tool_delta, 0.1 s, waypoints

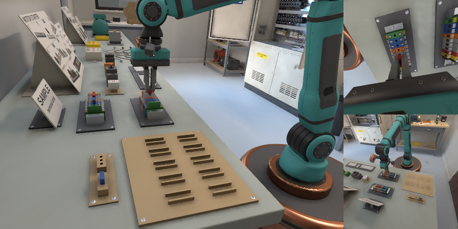R -57 240 714, 0 100 0, -96 0 -29, 7. Camera 312, 2 42 91, 100 -5 0

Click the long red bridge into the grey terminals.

R501500513500500500493
